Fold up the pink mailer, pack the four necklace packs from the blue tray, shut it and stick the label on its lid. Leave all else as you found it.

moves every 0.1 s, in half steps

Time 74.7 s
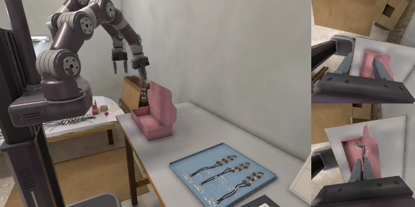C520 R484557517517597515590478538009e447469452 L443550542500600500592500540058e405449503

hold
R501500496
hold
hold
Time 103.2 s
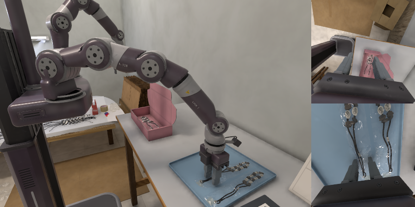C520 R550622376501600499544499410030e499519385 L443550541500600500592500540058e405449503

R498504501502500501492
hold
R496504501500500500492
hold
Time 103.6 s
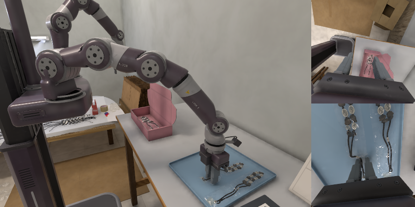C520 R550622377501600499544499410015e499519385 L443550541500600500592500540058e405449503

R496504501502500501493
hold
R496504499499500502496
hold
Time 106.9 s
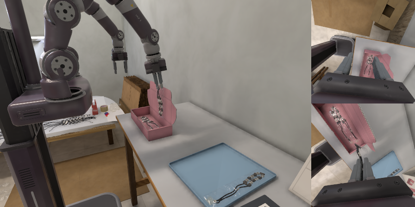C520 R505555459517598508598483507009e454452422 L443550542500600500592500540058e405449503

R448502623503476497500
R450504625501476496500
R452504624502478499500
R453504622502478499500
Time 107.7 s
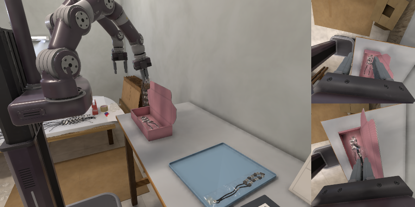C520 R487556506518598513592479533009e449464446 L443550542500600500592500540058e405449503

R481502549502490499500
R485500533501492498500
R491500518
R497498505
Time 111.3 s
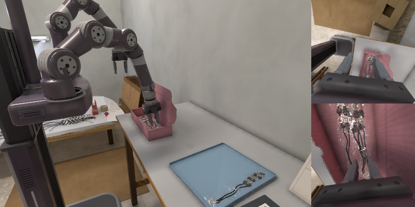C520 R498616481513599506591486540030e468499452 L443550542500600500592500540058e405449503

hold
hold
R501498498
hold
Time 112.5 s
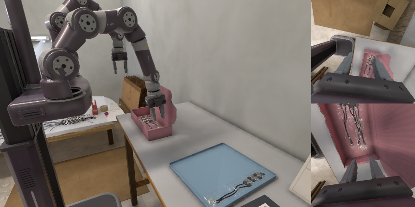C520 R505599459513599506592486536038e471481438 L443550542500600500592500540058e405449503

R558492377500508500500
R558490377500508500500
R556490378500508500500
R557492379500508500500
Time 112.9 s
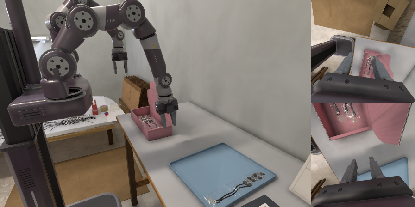C520 R517597434512599506594486531038e480478421 L443550541500600500592500540058e405449503

R557492381500508500500
R557492381500512500500
R551494387500522500500
R545498402501532502500
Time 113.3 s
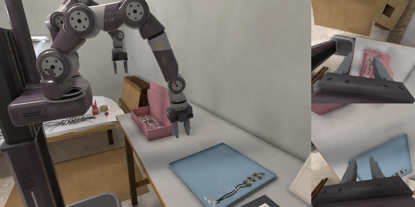C520 R529596411512599506597487519038e486479405 L443550541500600500592500540058e405449503

R540500413503544503500
R536502419503552503500
R535502424503556503500
R535502424503556503500
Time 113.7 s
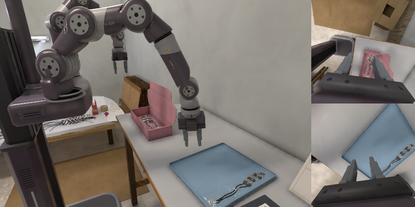C520 R537597394511599505598490481038e490483394 L443550541500600500592500540058e405449503

R535502424503556503500
R535500424505556503500
R534500426505554503500
R534502426503554503500
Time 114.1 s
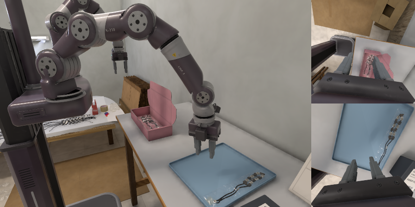C520 R545597378510599505583494444038e493488385 L443550541500600500592500540058e405449503

R535502424503556503500
R534502426506554502500
R534502428506554502500
R531500432503550503500
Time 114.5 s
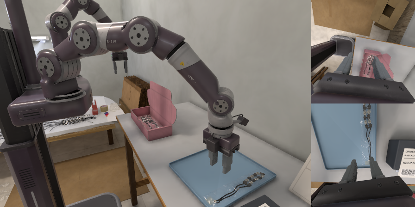C520 R552598362509599505554499416038e495497376 L443550541500600500592500540058e405449503

R520498458502532501500
R506498485
hold
hold
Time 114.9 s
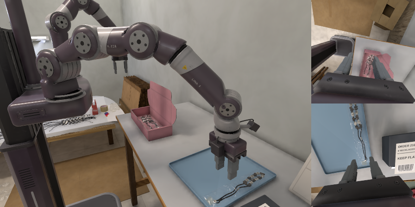C520 R554598358510599505545500411038e495500373 L443550541500600500592500540058e405449503

hold
hold
R499498504
hold
hold
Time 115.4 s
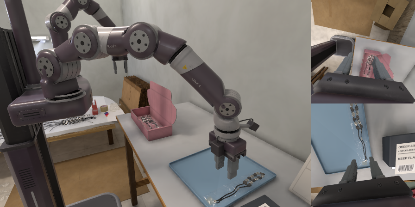C520 R554598359510599505545500411038e495500373 L443550541500600500592500540058e405449503

hold
R510538509501498498500
R523578514501498496500
R523600514503498497500
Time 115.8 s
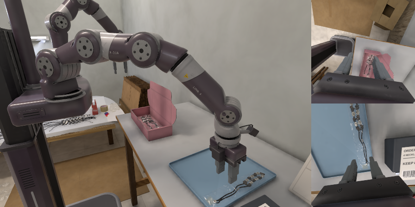C520 R556606360511599505546500411038e497508374 L443550541500600500592500540058e405449503

R518596511
R507570506501498496500
R499540504e502536501 Le502502501
R498514501
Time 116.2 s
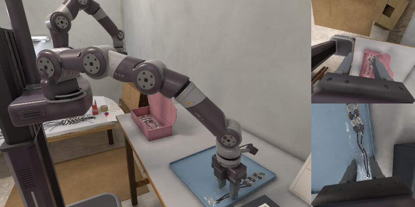C520 R559622362512599507547500412038e498525374 L443550541500600500592500540058e405449503

R498504501
hold
hold
R498502501
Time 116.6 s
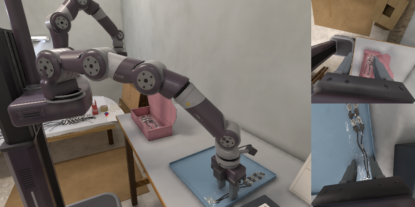C520 R559622362512599506547500412038e498525374 L443550541500600500592500540058e405449503

R498504501500500500492
hold
R498504501500500500492
hold
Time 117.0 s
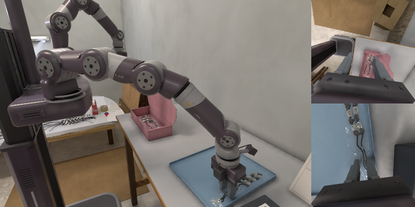C520 R559622362512599506547499412022e498525374 L443550541500600500592500540058e405449503

R498504501500500500492
hold
R496504501500500500493
hold
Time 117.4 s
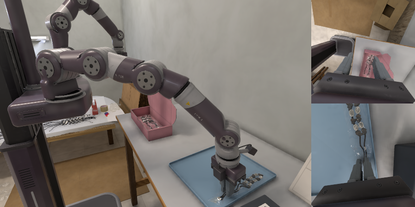C520 R559622362513599506547499412010e498525374 L443550541500600500592500540058e405449503

R496504501502500501496
hold
R498504499500500500496
hold
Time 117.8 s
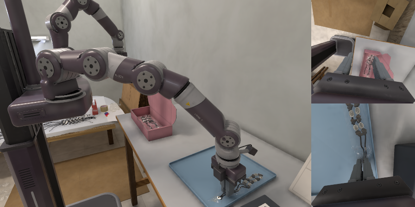C520 R559622362513599506547500412009e498525374 L443550541500600500592500540058e405449503

hold
hold
hold
hold
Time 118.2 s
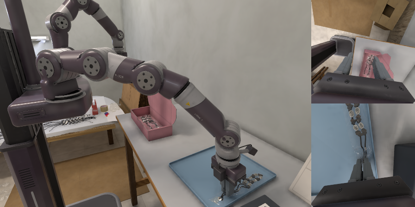C520 R559622362513599506547500412009e498525374 L443550541500600500592500540058e405449503

R495490503
R492474506
R491452512
R488434515500496500500
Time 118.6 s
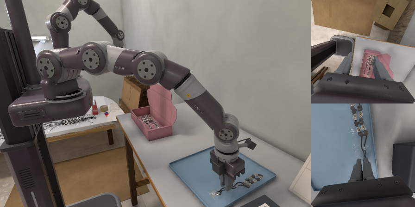C520 R558616363513599506547499412009e498518375 L443550541500600500592500540058e405449503

R485416519498492499500
R482402522498490501500
R478384527496484501500
R477376533496476499500
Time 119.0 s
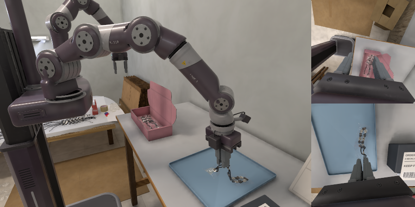C520 R555594368514599505555497417009e496496378 L443550541500600500592500540058e405449503

R473376540497470497500
R467386547498466499500
R460398558498462499500
R453414568498460499500
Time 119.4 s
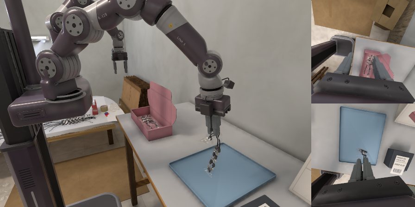C520 R547572379515599506574493433009e487474384 L443550541500600500592500540058e405449503

R448430579498458499500
R441440590500456500500
R434454600502458501500
R428466607503462503500
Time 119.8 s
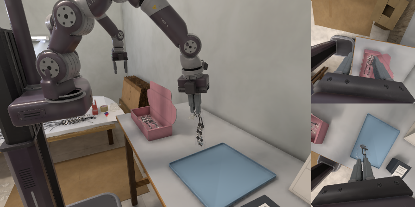C520 R535561399513599510590492458008e476461393 L443550541500600500592500540058e405449503

R424474614503462503500
R423478616505464503500
R423480618505466503500
R423482618503466505500
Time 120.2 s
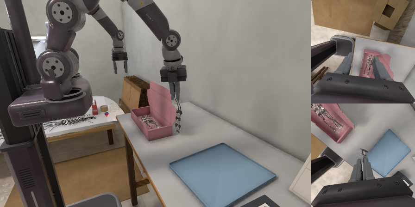C520 R519557423509599514598494481008e466454404 L443550541500600500592500540058e405449503

R425484619503466505500
R427486619505468503500
R430488620506470502500
R435492619504472501500
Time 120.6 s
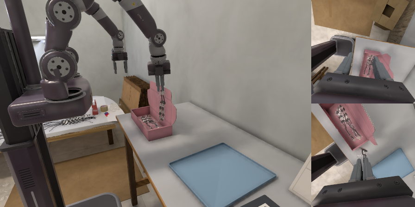C520 R505555448505598517600495503008e458451414 L443550541500600500592500540058e405449503

R441496621504474501500
R444498622504476501500
R449500621504476499500
R449502621504478499500
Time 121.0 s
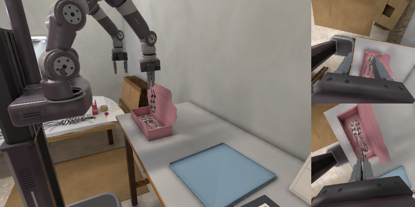C520 R494555474502598518598494519008e455453426 L443550542500600500592500540058e405449503

R449504621504480499500
R451504619504480499500
R456504608504480499500
R460502595504482499500
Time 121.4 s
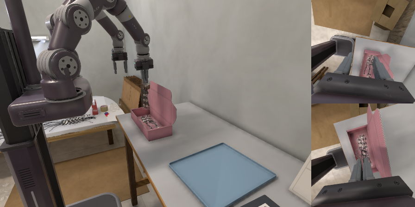C520 R485556498500598520594493532008e453459439 L443550542500600500592500540058e405449503

R466502580504486499500
R472500565504488499500
R479500548504492499500
R485500533502494499500
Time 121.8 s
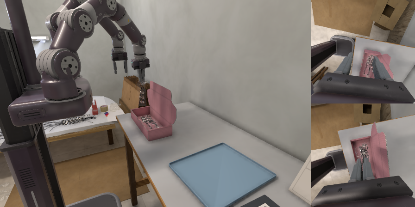C520 R480557511499598521592492538008e451464447 L443550542500600500592500540058e405449503

R493498517
R497498503502498501500
R499498498502498501497
hold
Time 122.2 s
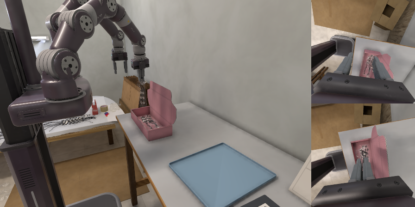C520 R479557512499598522592492540008e451465448 L443550542500600500592500540058e405449503

hold
hold
hold
hold
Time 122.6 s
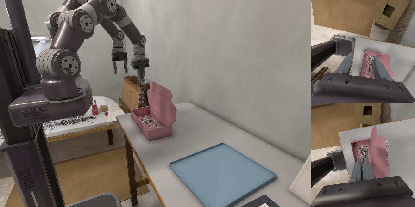C520 R479557512499598522591492540008e451465448 L443550542500600500592500540058e405449503

hold
R500498494
hold
hold
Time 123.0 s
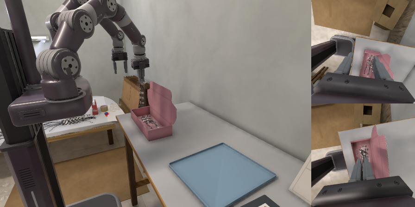C520 R479557512499598522591492540008e451465448 L443550542500600500592500540058e405449503

hold
hold
R500534494495498503500
R501572490490498506500
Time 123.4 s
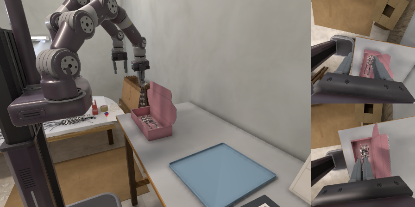C520 R479562511498598519591495540008e451467449 L443550541500600500592500540058e405449503

R503588488491500504500
R506588485493500502500
R506584479495500503500
R507580473495500503500
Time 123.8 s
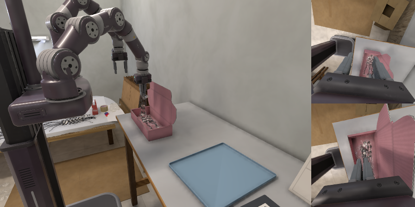C520 R481581509495599514592499540008e456478455 L443550542500600500592500540058e405449503

R514576462
R519574451
R520568447
R520566447
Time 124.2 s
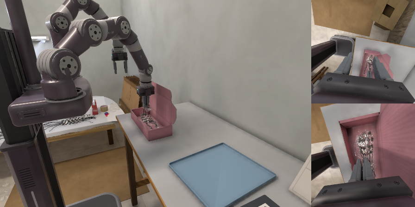C520 R485597499494599513592500540008e462486455 L443550542500600500592500540058e405449503

R521558446
R521550446
R523548444
R523548444
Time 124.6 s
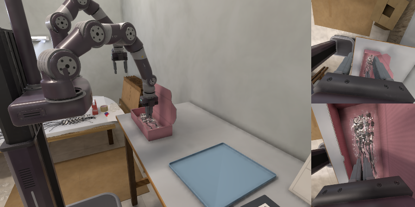C520 R490609488494599513592500540008e468493452 L443550542500600500592500540058e405449503

R523546444
R520542447500500500522
R511528466
R503508488
